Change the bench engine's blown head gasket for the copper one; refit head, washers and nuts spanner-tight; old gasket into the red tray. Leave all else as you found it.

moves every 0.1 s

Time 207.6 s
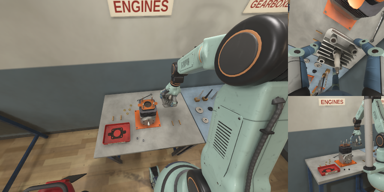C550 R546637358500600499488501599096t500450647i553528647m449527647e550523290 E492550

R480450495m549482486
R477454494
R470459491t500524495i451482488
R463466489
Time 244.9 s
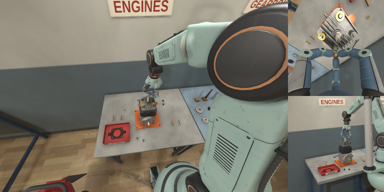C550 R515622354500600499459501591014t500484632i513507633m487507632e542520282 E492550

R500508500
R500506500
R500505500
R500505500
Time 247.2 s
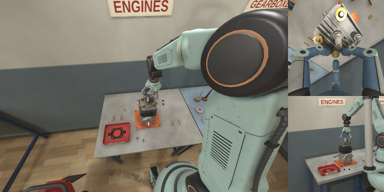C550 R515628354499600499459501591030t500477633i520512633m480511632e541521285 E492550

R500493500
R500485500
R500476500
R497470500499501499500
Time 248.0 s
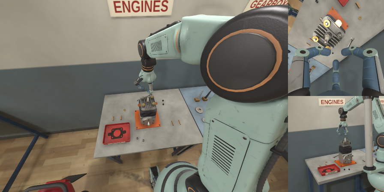C550 R504612357500600499466501594030t500477633i520512633m480511632e538521283 E492550

R450509510500509501500
R452518509500509501500
R457527508500509501500
R462533508500509501500
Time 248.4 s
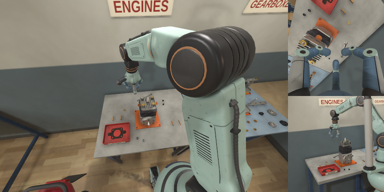C550 R483619360500600498480502598030t500477633i520512633m480511632e527529292 E492550

R466538507501508501500
R469542506501508501500
R472544506500509501500
R474545505500509501500
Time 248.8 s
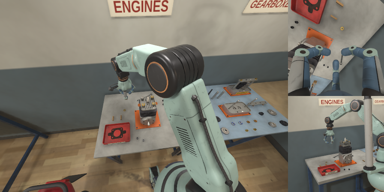C550 R469637363500600498493502600030t500477633i520512633m480511632e517540301 E492550

R476546505501509501500
R480547504501509500500
R484548503500509500500
R488546502500508501500
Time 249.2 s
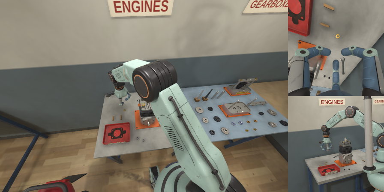C550 R461655365500600498505502600030t500477633i520512633m480511632e508553307 E492550

R494543501501508501500
R498539500501507501500
R499535500500504501500
R500530500
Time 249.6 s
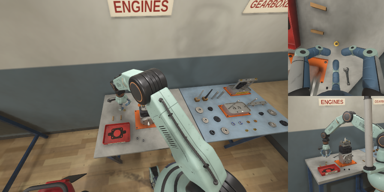C550 R458675365499600499516502599030t500477633i520512633m480511632e504563311 E492550

R501525500
R500519500
R500511500
hold
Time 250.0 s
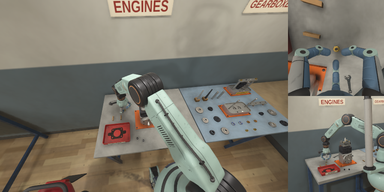C550 R458683365499600498516502599030t500477633i520512633m480511632e503568313 E492550

hold
hold
R499508501
R498515501
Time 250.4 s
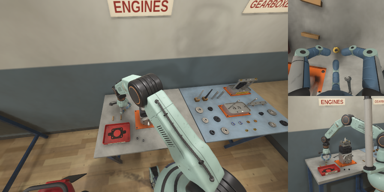C550 R458686365499600499516502599030t500477633i520512633m480511632e503569313 E492550

R499515501
R500511500
R500507500
R500504500
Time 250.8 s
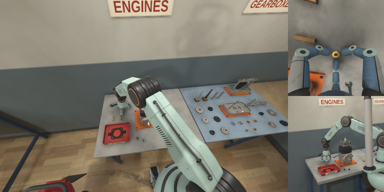C550 R458690365499600499516502599030t500477633i520512633m480511632e502572314 E492550

R500502500
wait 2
Rt500506500i496498500m504498500
hold
Rt500505500i496498500
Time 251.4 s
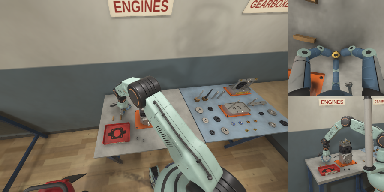C550 R458690365499600499516501599024t500481632i518510632m483510632e502573315 E492550

Rt500503500i496498500m504498500
Rt500503500i496498500
Rt500503500i496498500m504498500
Rt500504500i496497500m504498500
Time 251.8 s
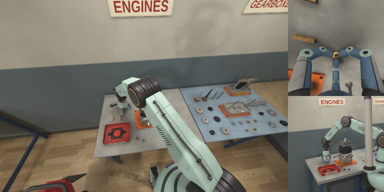C550 R458690365499600499516501599015t500485633i514508633m486508632e502573315 E492550

Rt500499500i500499500m500500501
Rt500502498i496497497m504498497
Ri495497496
Rt500504498i494498497m505497497
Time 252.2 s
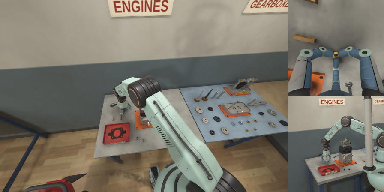C550 R458690365499600499516501599015t500485632i514507633m487508632e502572314 E492550

Ri494498497
Rt500505498i493497496m506496497
Rt500505497i492497495m507496495
hold
R500498500t500506496i490496494m508495494
R500492500t500507496i490495493m509494494
R500483500
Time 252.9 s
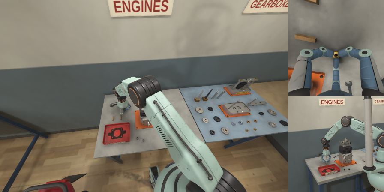C550 R458689365499600499516502599014t500485632i513507633m487508632e502571314 E492550

R500475500t500508495i488495492m511493492
R500467500
R501459500
R503452499500501499500
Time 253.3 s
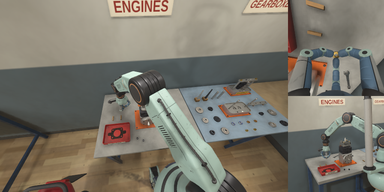C550 R458675365499600499516501599014t500485633i513507633m487508632e504562311 E492550

R506449498
R510449497
R513449496
R515449495
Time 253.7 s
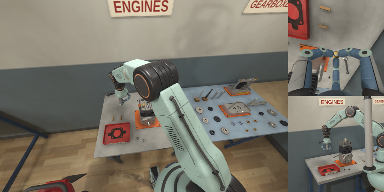C550 R462653364499600499517501599014t500485633i513507633m487508632e510549305 E492550

R517449495
R519451494
R520451493
R523454492
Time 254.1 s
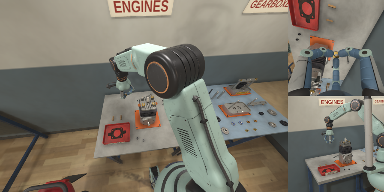C550 R470631361499600499517501599014t500485633i513507633m487508632e519536297 E492550

R527455491
R531463490
R535472489500500499500
R537483488
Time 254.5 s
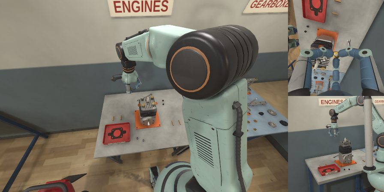C550 R483614357499600499517501599014t500485633i513507633m487508632e529526288 E492550

R536494488
R531502490
R524509492
R515514495
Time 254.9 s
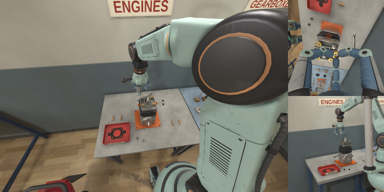C550 R497614353499600500517501599014t500485633i513507633m487508632e536521282 E492550

R507516498
R502512499
R500506500
hold
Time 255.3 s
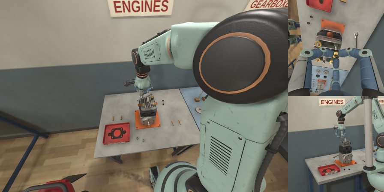C550 R499619352500600499517501599014t500485633i513507633m487508632e537521283 E492550

hold
Ri487496492m511492492
R499502500
R499506500
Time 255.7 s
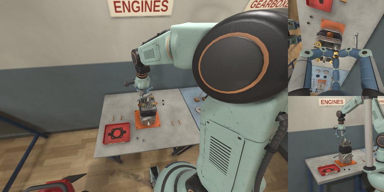C550 R499620352500600499517501599014t500485633i513508633m486508633e536521283 E492550

R500509499
R500509499
R500508500499500500500
R499507500
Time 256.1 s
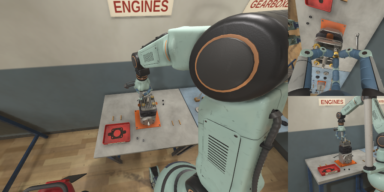C550 R499623352500600499517501599014t500485633i512509633m486507633e536522284 E492550

R500506500i490493492
R500505500
R500505500
R500504500
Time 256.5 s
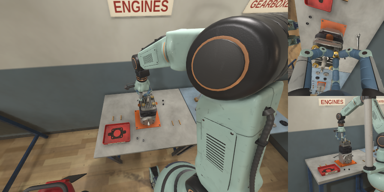C550 R499626352500600498517502599014t500485633i512509633m486507633e535523285 E492550

R500505500
R500506500
R500505500
hold
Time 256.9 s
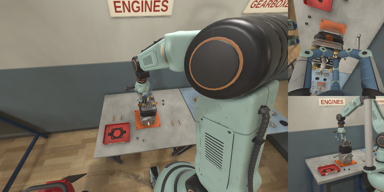C550 R499628352500600498517502599014t500485633i512509633m486507633e535523286 E492550

hold
Rt500506496i493494495m509495494
Rt500502499i497498498m503498498
Rt500499500i501501500m499501500
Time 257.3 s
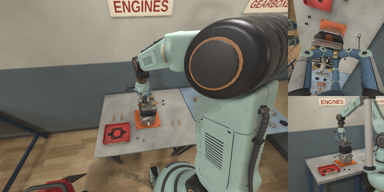C550 R499628352500600498517502599014t500485633i512509633m486507633e535523286 E492550

Rt500497500i503502500m497502500
Rt500494500i505503500m495503500
Rt500493500i507503500m494504500
hold
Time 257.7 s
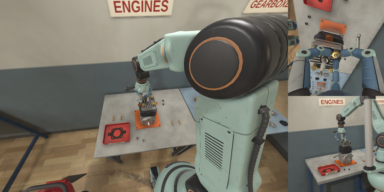C550 R499628352500600498517502599027t500478633i518512632m481510633e535523286 E492550

Ri503500500
hold
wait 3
R500490500
R500479500
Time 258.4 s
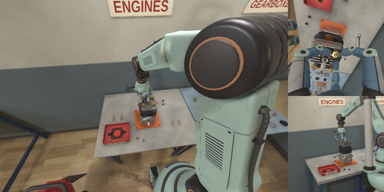C550 R499627352500600498517502599030t500477633i519512633m480512633e535523286 E492550

R500472500
R500471500
R500470500
R500472500
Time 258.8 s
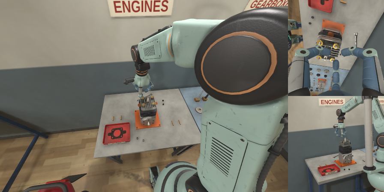C550 R499614352500600498517502599030t500477633i519512633m480512633e537520281 E492550

R500483500
R500495500
hold
hold
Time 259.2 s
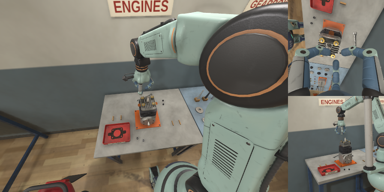C550 R499610352500600498517502599030t500477633i519512633m480512633e538520280 E492550

R500500500t500498502i502501502m498501502
Rt500486510i513507510m488507510
Rt500468515i532518516m469518516
Rt500451511i544525512m457525512
